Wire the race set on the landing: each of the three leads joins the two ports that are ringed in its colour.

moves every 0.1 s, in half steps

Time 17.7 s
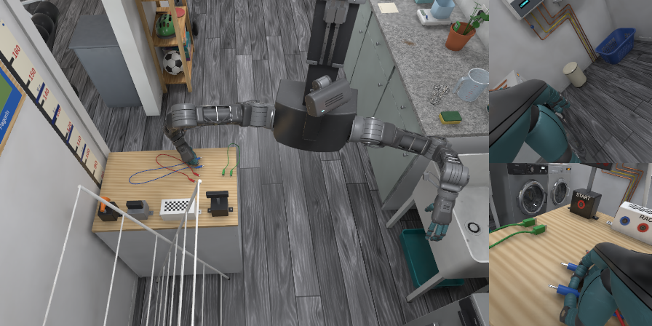C557 R430880509536592511528501404000t518535605i519556607m506543569r490541561e433765485 L670808382500600500522500598096t515512623i521394624m504394625r487393622e706812472

R498460499500502500500t500505498i500494498m500500497r500501497
R488448495500506500500t500504498i500496498m500500497
R476446491500514500500m500500497r500501497
R451458480500526500500m500500497
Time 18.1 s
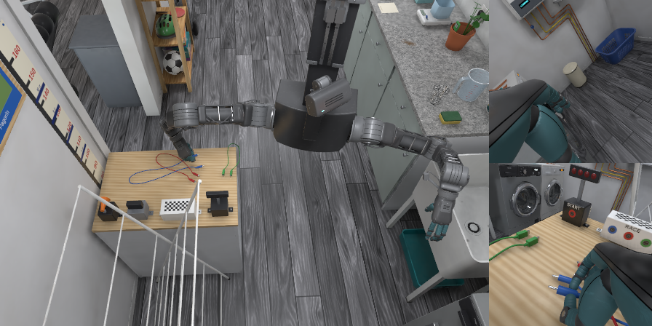C557 R427870507537593509522501402000t518535606i519556608m506544565r490542557e436759482 L670808382500600500522500598096t515512623i521394624m504394625r487393622e706812472

R429474472500540500500m500501498r500501498
R407488464499552502500
R396496459499560502500t501505498i501494497m500501499
R390500457499562502500t501507497i501493496
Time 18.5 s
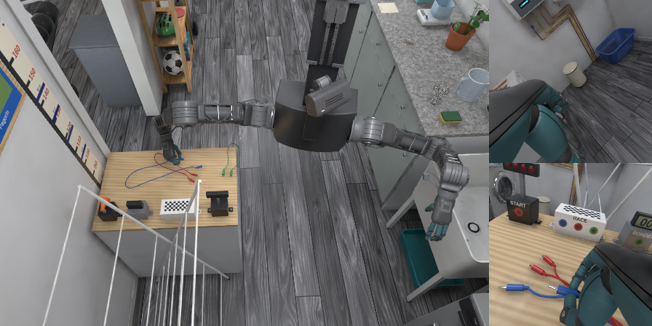C557 R408868499537593495485501401001t518535606i519556608m506545563r490543556e435759485 L670808382500600500522500598096t515512623i521394624m504394625r487393622e706812472

R391502456500562503500t501508496i502492496
R391502456500562503500t501509495i502491495e496502515
R390502457500564503500t501511495i502490495
R390500457500564503500t501512494i501489494
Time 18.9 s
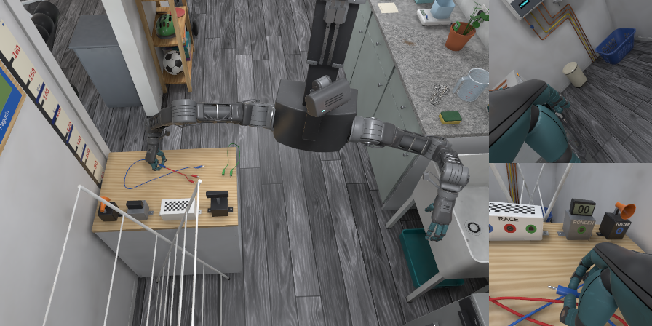C557 R385868490531593481445502417000t518535606i520556608m506545563r490543556e434761488 L670808382500600500522500598096t515512623i521394624m504394625r487393622e706812472

R391502456502564504500
R391502453502564504500t502513493i501488493
R391502453502564504500e500508487
R391500453503564503500e499512486
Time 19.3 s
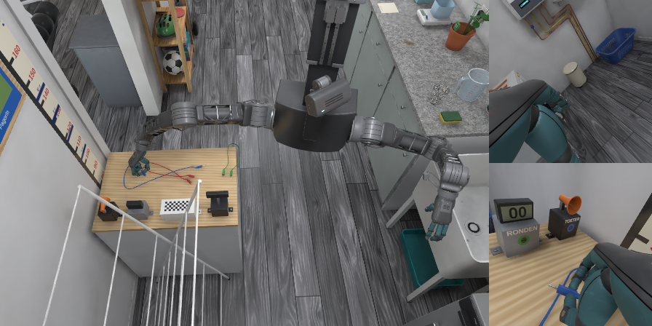C557 R362868480519594471414502449000t518535606i519555608m506545563r490543556e434763486 L670808382500600500522500598096t515512623i521394624m504394625r487393622e706812472

R392502454503562503500
R392502454503562503500
R394502453503562503500
R403506450503556503500
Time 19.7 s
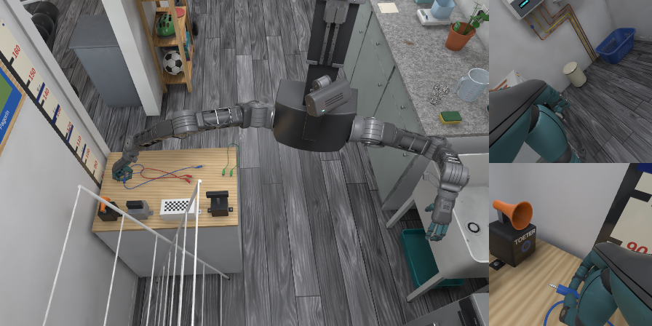C557 R340868471505594467401502489000t518535606i519555608m506545563r490543556e433769480 L670808382500600500522500598096t515512623i521394624m504394625r487393622e706812472

R417510449503548503500
R443516450503536503500
R465522452500524503500
R484524460t501511494i502490494
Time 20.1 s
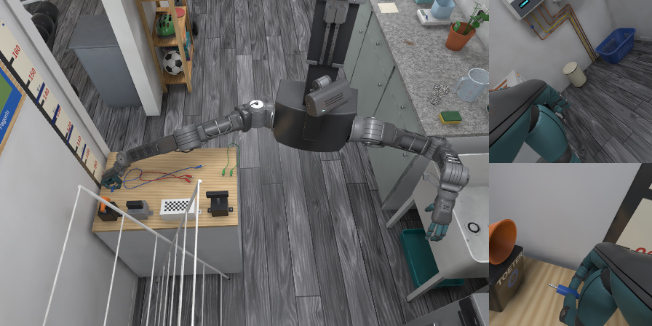C557 R329871462497595468401501512000t518535606i519555608m506545563r490543556e435783472 L670808382500600500522500598096t515512623i521394624m504394625r487393622e706812472

R493520474502504501500t500507497i501493497r500501500
R500510484t500506498i501495498e503520487
Re503510490
Ri501494497
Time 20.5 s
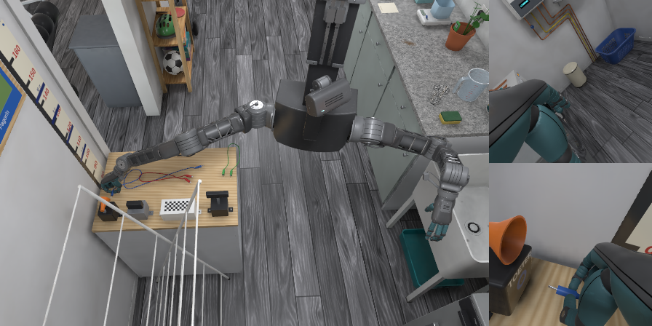C557 R329873459497595468401500512001t518535607i519556608m506545563r490544556e436788470 L670808382500600500522500598096t515512623i521394624m504394625r487393622e706812472

Rt501506497
hold
hold
R498502499500498500500
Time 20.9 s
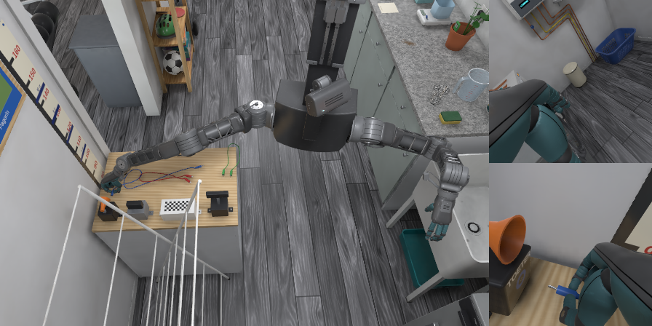C557 R329873459496595469401500512001t518535606i519556608m506545563r490544556e436788470 L670808382500600500522500598096t515512623i521394624m504394625r487393622e706812472

R497504495500496500500e502512501
R498502477497492500500e503520497
R499496460497488500500e507528488
R502494454497488500500e503524490
